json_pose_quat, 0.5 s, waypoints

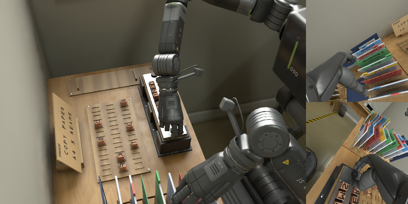R 449 -104 96, 0 0 -100, 22 97 0, 30, tips 15 24 124, 24 69 125, 7 69 125, -10 41 61, -21 39 56. L 551 230 324, -1 0 -100, -100 0 1, 96, tips 15 12 123, 21 -106 124, 4 -106 125, -13 -107 122, -28 -104 102. Base. Camera 777 508 1015, -25 -61 -75, -93 37 1
{"right": {"position": [0.449, -0.104, 0.096], "rotation": [0.002, 0.113, 0.994, -0.001], "gripper": 0.030, "thumb": [0.015, 0.024, 0.124], "index": [0.024, 0.069, 0.125], "middle": [0.007, 0.069, 0.125], "ring": [-0.010, 0.041, 0.061], "little": [-0.021, 0.039, 0.056]}, "left": {"position": [0.551, 0.230, 0.324], "rotation": [0.003, 0.707, -0.707, -0.001], "gripper": 0.096, "thumb": [0.015, 0.012, 0.123], "index": [0.021, -0.106, 0.124], "middle": [0.004, -0.106, 0.125], "ring": [-0.013, -0.107, 0.122], "little": [-0.028, -0.104, 0.102]}, "base": [0.000, 0.000, 0.000]}

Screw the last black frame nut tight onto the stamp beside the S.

{"right": {"position": [0.450, -0.105, 0.096], "rotation": [0.002, -0.244, 0.970, -0.002], "ring": [-0.010, 0.040, 0.066], "little": [-0.021, 0.039, 0.059]}, "left": {"rotation": [0.001, 0.707, -0.707, 0.000]}}
